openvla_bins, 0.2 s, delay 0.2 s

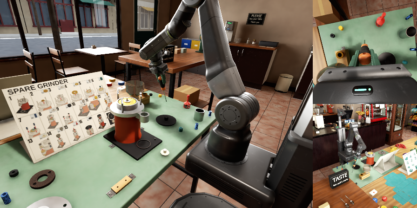R 33 -142 1042, 23 73 65, 71 33 -62, 31. Base. Camera 515, 5 -90 -43

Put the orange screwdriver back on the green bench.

128 134 131 128 127 127 50 128 128 128
